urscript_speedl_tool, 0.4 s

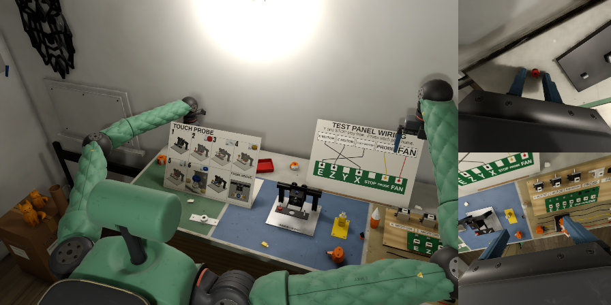R 576 714 927, 0 100 0, 92 0 -39, 110. L -240 1055 1548, 0 100 0, 49 0 -87, 34. Base. Camera 1078, -3 60 80, 100 5 0

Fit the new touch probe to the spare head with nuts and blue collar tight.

speedl(in_tool([0.000, 0.000, 0.000, 0.00, 0.00, 0.00]), a=5) # right
rq_move(0) # right
speedl(in_tool([0.002, 0.001, 0.021, -0.01, 0.00, 0.00]), a=5) # left
rq_move(176) # left
set_base([0.000, 0.000, 0.000])
